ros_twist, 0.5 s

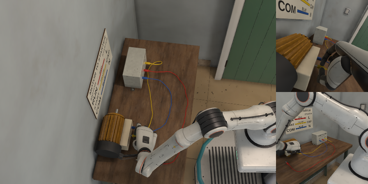R 687 -26 49, 29 -33 -90, -23 -94 27, 0, tips 23 52 154, 28 78 157, 10 64 89, -15 61 80, -32 59 72. Base. Camera 550 621 1848, 6 -45 -89, -100 -2 -6

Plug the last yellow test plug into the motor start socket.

twist: {linear: {x: 0.019, y: -0.003, z: 0.000}, angular: {x: 0.00, y: 0.00, z: 0.00}}
gripper: {position: 0.000}
thumb: {thumb_x: 0.000, thumb_y: 0.000, thumb_z: 0.000}
index: {index_x: 0.000, index_y: 0.000, index_z: 0.000}
middle: {middle_x: 0.000, middle_y: 0.000, middle_z: 0.000}
ring: {ring_x: 0.000, ring_y: 0.000, ring_z: 0.000}
little: {little_x: 0.000, little_y: 0.000, little_z: 0.000}
cmd_vel: {linear: {x: 0.000, y: 0.000}, angular: {z: 0.000}}
